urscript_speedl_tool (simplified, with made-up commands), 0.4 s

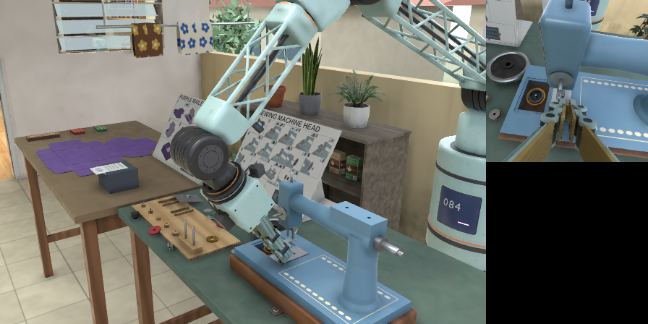R 85 518 899, 49 80 34, 57 0 -82, 5. Base. Camera 610, 0 32 95, 100 1 0

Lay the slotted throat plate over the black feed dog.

speedl(in_tool([-0.002, 0.001, 0.003, 0.00, 0.00, 0.00]), a=5)
rq_move(255)
set_base([0.000, 0.000, 0.000])
